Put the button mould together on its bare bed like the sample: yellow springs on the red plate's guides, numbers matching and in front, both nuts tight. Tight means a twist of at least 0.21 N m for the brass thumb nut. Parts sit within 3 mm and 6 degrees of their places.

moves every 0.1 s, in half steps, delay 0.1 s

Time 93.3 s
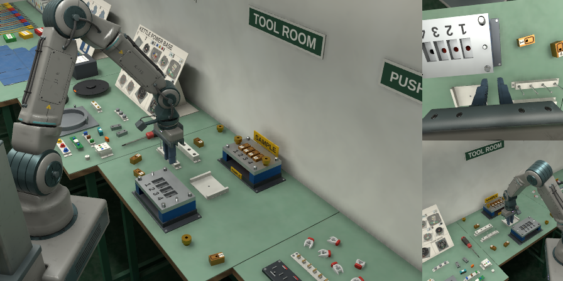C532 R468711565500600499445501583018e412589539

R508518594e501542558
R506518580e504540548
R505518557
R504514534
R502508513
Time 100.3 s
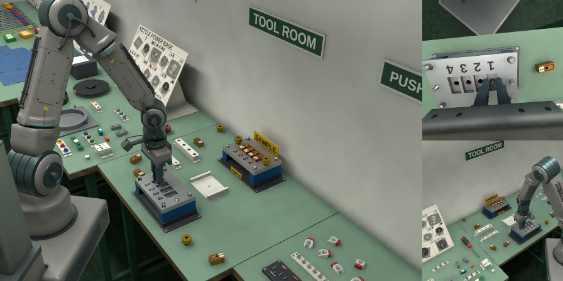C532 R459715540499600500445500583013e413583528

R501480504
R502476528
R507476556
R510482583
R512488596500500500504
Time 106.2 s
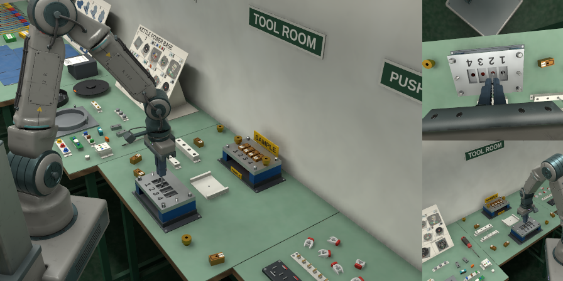C532 R463707535499600499445501583003e410580522

R500534500e520514523
R500524500e516510516
R500512500e510506508
R500506500e504502502
Re501500502
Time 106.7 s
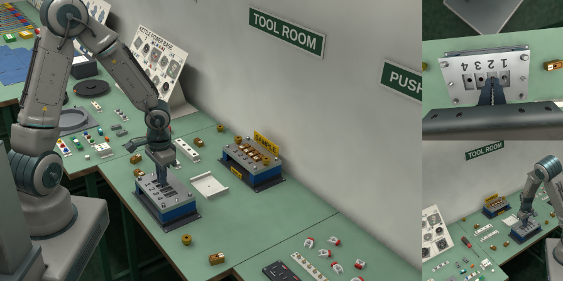C532 R463714535499600499445501583003e414583526

R500500500
hold
hold
R500506500
R500510500500500500511
R500508500
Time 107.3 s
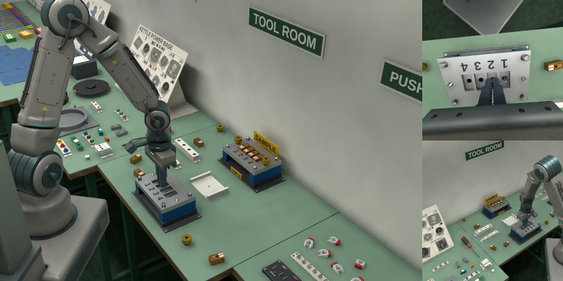C532 R463715535500600499445501583003e415583527

hold
hold
hold
hold
R500490500
R501482504
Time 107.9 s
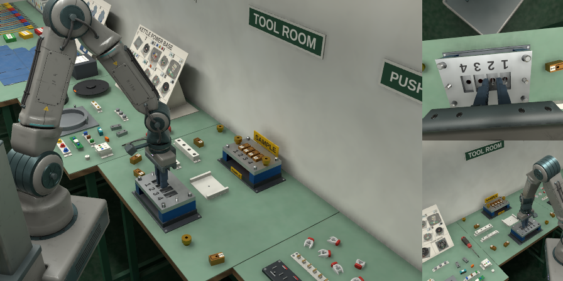C532 R463715535500600499445501583014e415583527

R499478527
R497478556
R496484583
R496492597500500500504
R496498604
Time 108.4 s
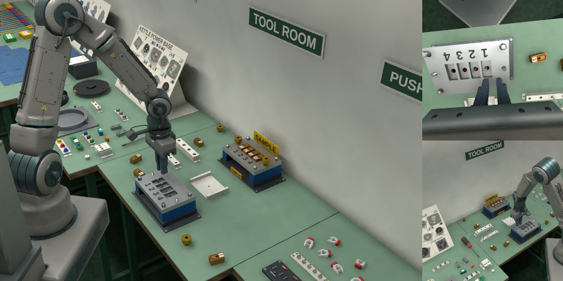C532 R462710551500600499445501583018e409584532

R494502605
R494504605
R494506605e487534555
R495508603e487538555
R495510603e492540552
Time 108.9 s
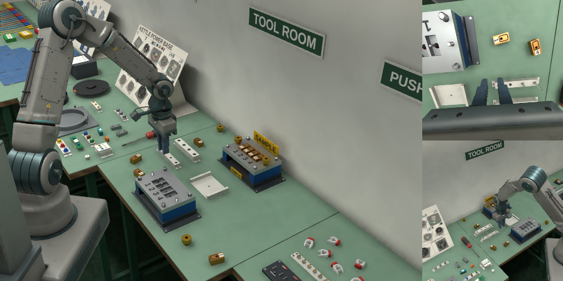C532 R461711580500600498445501583018e406593546

R497514594e497540548
R498516582e499538544
R496518558503500501500e500530532
R498516533
R501508512
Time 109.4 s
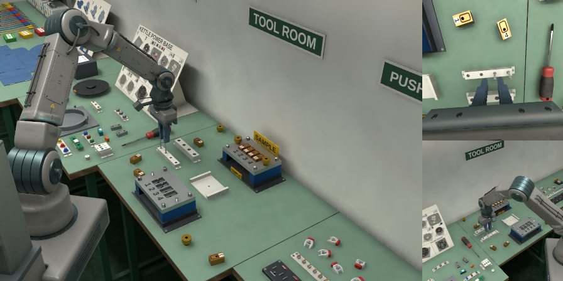C532 R460716598500600499445501583018e405602557

hold
R500500500
hold
R500502500
R502508499
R502516499
R500520500
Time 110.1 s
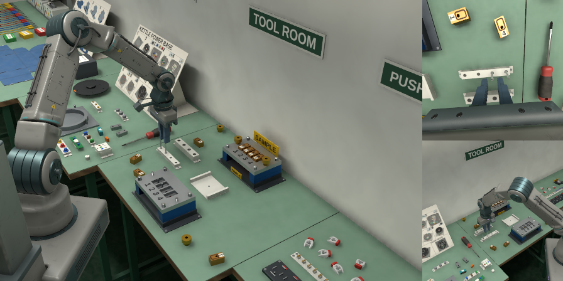C532 R460717599500600500445500583018e406603557

R500518500
R500512500
R500506500
hold
R500502500500500500482
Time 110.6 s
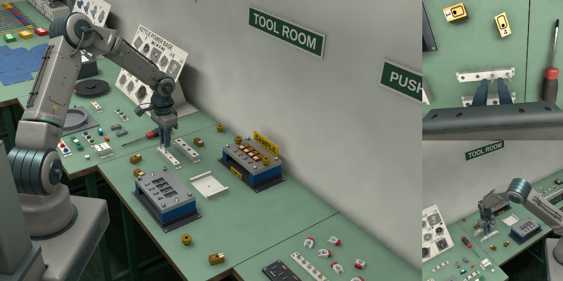C532 R460720599500600500445500583018e407605558

hold
hold
hold
hold
hold
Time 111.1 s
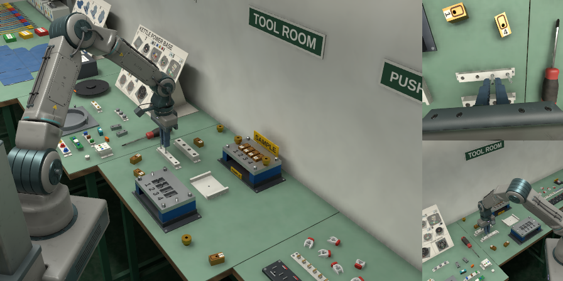C532 R460721599500600500445500583003e407605559

hold
hold
R500484500
R501466494
R502454474
R504450449
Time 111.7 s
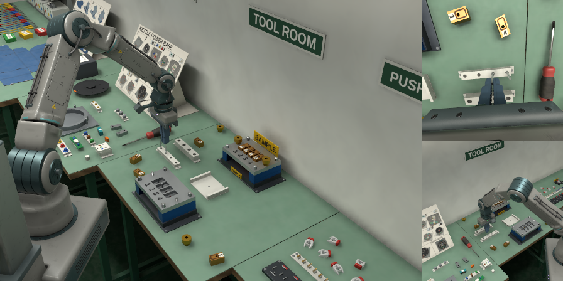C532 R460715597500600500445500583003e406601555

R508450427
R508454412
R509460407
R510466404
R510470401
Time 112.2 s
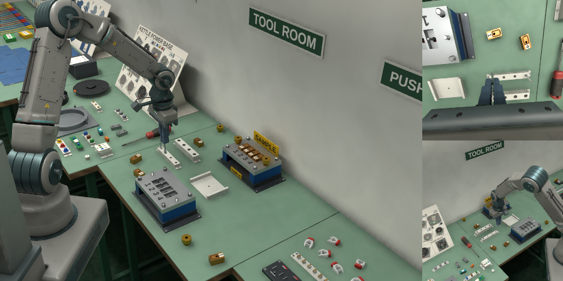C532 R463703574500600500445500583003e405588539

R510472401
R510476401
R509480399
R511486398e498476448
R510494401
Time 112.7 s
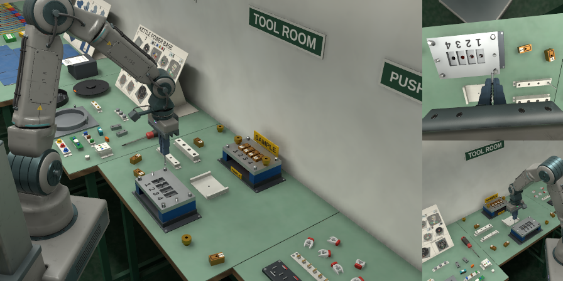C532 R465697546500600500445500583003e405579522

R508508409
R507520422497500499500
R505526451
R503526479
R501516494
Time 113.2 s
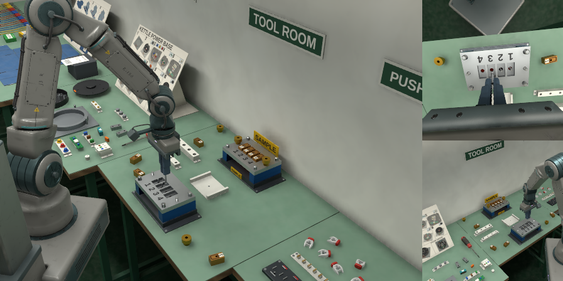C532 R467702530500600499445500583003e409578518

hold
hold
hold
R498502501
R498504501
R500510500
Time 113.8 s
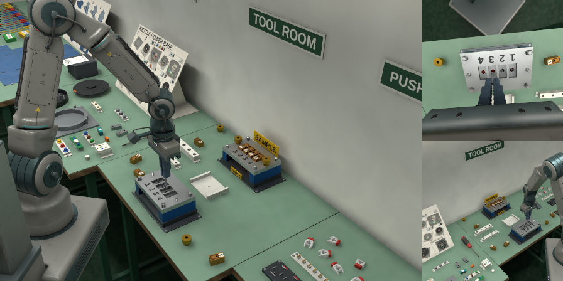C532 R467703530500600499445501583003e409579518

R500518500
R499528498
R500532500
R500534500
R502532499
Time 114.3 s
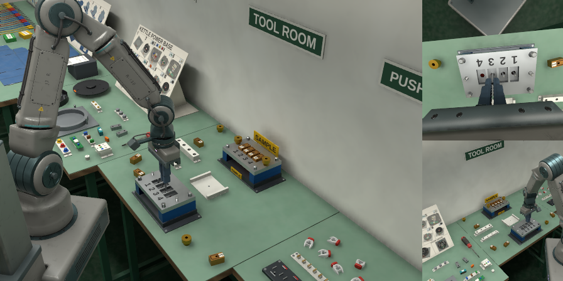C532 R467709530500600499445501583003e414581523

R502524499
R500514500
hold
R500502500
hold
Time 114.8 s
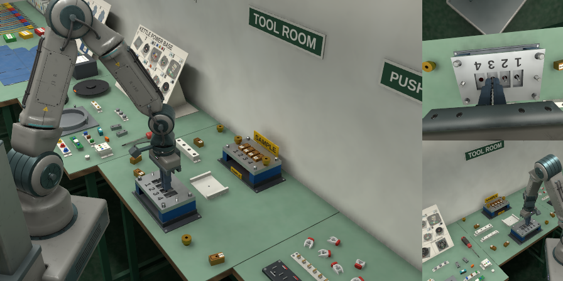C532 R467714529500600499445500583003e417583525

hold
R500506500
R500510500500500500511
R500508500
hold
hold
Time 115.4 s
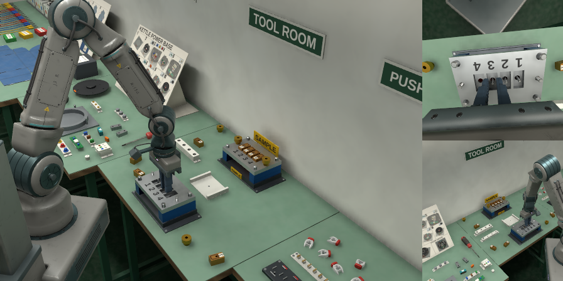C532 R467716530500600499445500583014e418584526

hold
hold
R500490500
R499482506
R495478528
